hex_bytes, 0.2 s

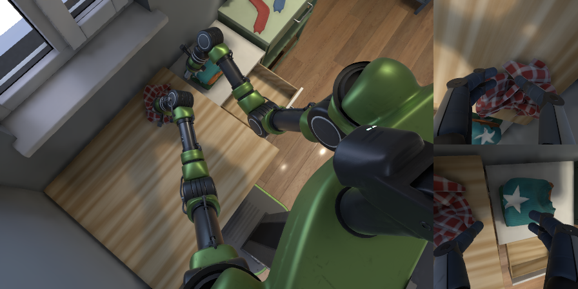R -62 1021 647, -8 94 34, 64 -21 74, 77, tips 0 -48 145, 12 47 147, -12 46 147. L -184 1086 447, -5 100 4, -96 -6 26, 30, tips 0 24 145, 12 -23 146, -12 -23 146. Base. Camera 1918, 3 96 28, 100 -3 0

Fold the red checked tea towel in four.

8008008008008008006218008008008008008008008008007EE80388E7FF83C818C31800800800800800800800800800800800800
